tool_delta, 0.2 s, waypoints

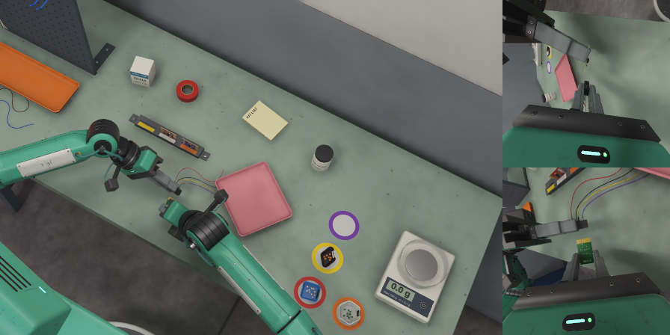R -107 1417 531, -46 74 49, 71 64 -29, 27. L -109 1421 601, 72 63 -29, -59 77 23, 9. Camera 1494, 6 91 42, 100 -6 0

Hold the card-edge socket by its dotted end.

R501516473498500498474 L501499500503503492491
